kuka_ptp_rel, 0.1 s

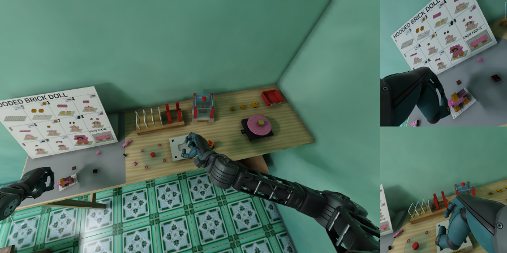R joints 16 40 -51 128 -3 -60 112, 471 -44 920, 31 67 -67, 91 -42 0, 13, tips 18 27 106, 18 67 108, 7 43 74, -10 40 66. L joints -12 77 -13 98 49 -35 38, 482 531 822, 1 0 -100, -98 -19 -1, 4, tips 18 -33 106, 18 -60 108, 6 -45 63, -10 -43 55. Torso joints 368. Base. Head -13 60. Camera 225 -15 1515, 49 -11 -87, -23 -97 0

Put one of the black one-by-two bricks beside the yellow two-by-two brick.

R: GRIP(12.9)
L: PTP_REL {A1 0.21, A2 -1.32, A3 -0.28, A4 -0.29, A5 -1.69, A6 -0.26, A7 1.03}
L: GRIP(0.3)
